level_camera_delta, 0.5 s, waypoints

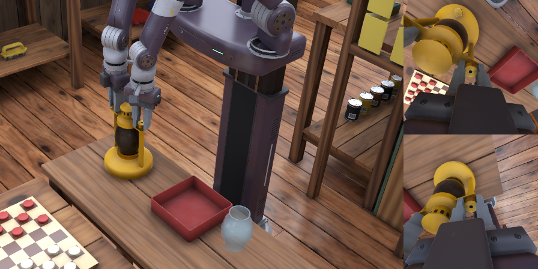R -187 986 1498, 0 100 0, -54 0 84, 23. L -101 985 1408, 0 100 0, 93 0 -37, 23. Base. Camera 1983, 4 58 81, 100 -8 0

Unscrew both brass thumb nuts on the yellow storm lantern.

R500500500500368500477 L500499500500367500477 B500499500
